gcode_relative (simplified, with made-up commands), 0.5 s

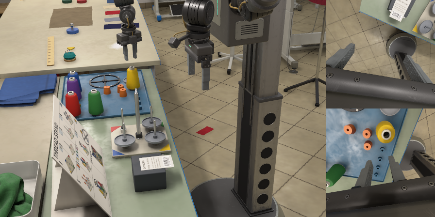R 405 -320 197, 0 0 -100, -96 -29 0, 36. L 367 477 412, 0 0 -100, 0 -100 0, 110. Base. Camera 823 1667 984, -24 -85 -47, -96 29 -3

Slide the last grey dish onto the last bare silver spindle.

T1 G91 G1 X-14.7 Y-92.9 Z-56.3 A0.3 B0.1 C0.5 S35.7
T2 G91 G1 X0.0 Y-0.3 Z0.1
